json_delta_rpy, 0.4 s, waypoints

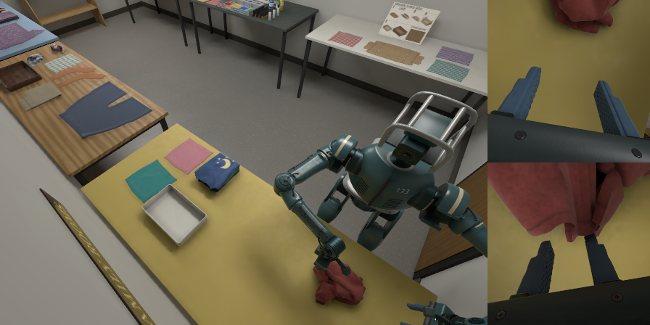R 435 -34 50, 0 0 -100, 100 -1 0, 35. L 446 275 167, 0 -42 -91, -100 0 0, 61. Base. Camera 861 -92 1125, -46 -41 -78, -65 76 -2

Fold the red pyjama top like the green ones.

{"right": {"position": {"x": 0.3, "y": 0.6, "z": -33.0}}, "left": {"position": {"x": -0.4, "y": 0.3, "z": 0.2}, "rotation": {"roll": 0.2, "pitch": -0.1, "yaw": 0.1}}, "base": {"forward": 0.0, "left": -0.1, "turn_left": 0.0}}
